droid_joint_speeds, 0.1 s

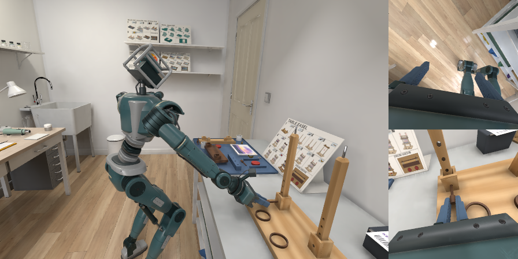R joints 70 134 -116 102 -101 -12 16, 163 -722 50, 71 -49 -51, -57 -82 1, 13. L joints 98 82 -88 128 97 -97 46, 330 332 135, 0 0 -100, 0 -100 0, 110. Torso joints 319. Base. Camera -469 -1022 514, 63 73 -28, 76 -65 3

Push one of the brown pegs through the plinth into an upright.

[-0.01, -0.04, 0.01, -0.04, 0.00, 0.00, 0.02, 1.00, 0.00, 0.00, 0.00, 0.00, 0.00, 0.00, 0.00, 0.00, 0.000, 0.000, 0.000, 0.00]
